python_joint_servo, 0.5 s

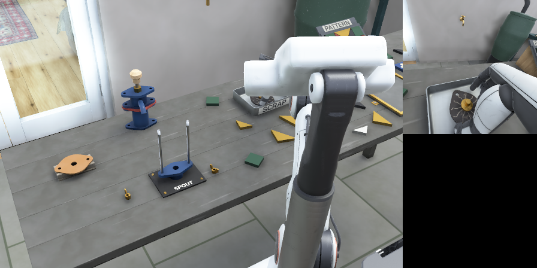R joints 37 50 61 17 38 -19, 789 -419 32, 22 26 -94, 77 -63 1, 64, tips 21 8 177, 21 125 178, 9 62 105, -14 57 92, -31 56 84. Torso joints 405. Base. Camera -329 465 944, 69 -37 -62, -48 -88 0
arm.servo_j([0.643, 0.864, 1.059, 0.301, 0.666, -0.327])
arm.gripper.move(0.064)
arm.move_thumb(0.021, 0.008, 0.177)
arm.move_index(0.021, 0.125, 0.178)
arm.move_middle(0.009, 0.062, 0.105)
arm.move_ring(-0.014, 0.057, 0.092)
arm.move_little(-0.031, 0.056, 0.084)
torso.move(0.405)
base.move(0.000, 0.000, 0.000)

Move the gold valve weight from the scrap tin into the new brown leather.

arm.servo_j([0.641, 0.874, 1.042, 0.296, 0.678, -0.331])
arm.gripper.move(0.052)
arm.move_thumb(0.022, 0.016, 0.177)
arm.move_index(0.021, 0.117, 0.178)
arm.move_ring(-0.015, 0.057, 0.094)
arm.move_little(-0.030, 0.056, 0.085)
